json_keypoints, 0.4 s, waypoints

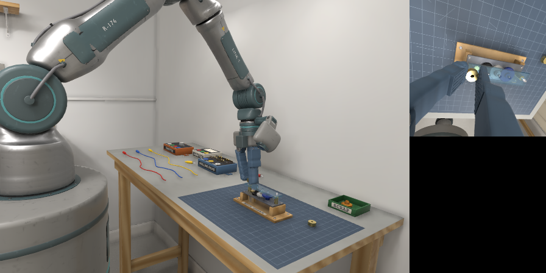R 590 -35 74, 0 -17 -99, -2 -99 17, 17. Base. Camera 35 -644 344, 52 84 -17, 85 -52 4
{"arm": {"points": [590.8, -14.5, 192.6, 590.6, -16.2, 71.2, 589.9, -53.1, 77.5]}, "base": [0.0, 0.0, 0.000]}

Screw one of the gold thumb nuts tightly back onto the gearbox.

{"arm": {"points": [598.8, -17.5, 192.2, 591.2, -25.1, 72.2, 578.9, -40.4, 75.6]}, "base": [0.4, -0.9, 0.000]}
